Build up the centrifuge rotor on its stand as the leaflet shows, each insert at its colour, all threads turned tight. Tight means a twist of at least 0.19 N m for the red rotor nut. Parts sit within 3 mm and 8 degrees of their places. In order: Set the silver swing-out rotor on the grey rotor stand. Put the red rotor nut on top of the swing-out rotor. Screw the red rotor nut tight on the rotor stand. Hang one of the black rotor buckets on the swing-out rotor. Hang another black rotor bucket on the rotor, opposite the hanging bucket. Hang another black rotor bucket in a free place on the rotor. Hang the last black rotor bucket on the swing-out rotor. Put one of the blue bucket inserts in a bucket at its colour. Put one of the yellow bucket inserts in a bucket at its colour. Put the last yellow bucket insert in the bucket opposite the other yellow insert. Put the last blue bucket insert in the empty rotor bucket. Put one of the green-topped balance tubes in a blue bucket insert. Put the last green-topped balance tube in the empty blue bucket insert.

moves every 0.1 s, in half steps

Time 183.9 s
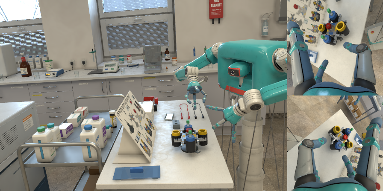C516 R567619605500565424400500500060t500463623i594500610m500537623r408500612e558601716 L578624533448567553572500570059t500536623i595500610m500464623r404500609e670560486

L570468536504510504500
L553472531503508503500
L534480522503506503500
L518490513
L506494505
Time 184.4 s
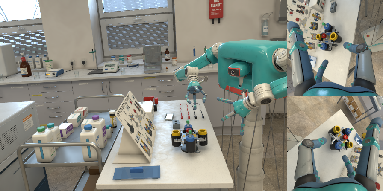C516 R567619606500565424400500500060t500463623i594500610m500537623r408500612e558601716 L591618540450564558576500565059t500536623i595500610m500464623r404500609e680554487

hold
hold
hold
L503498500
hold
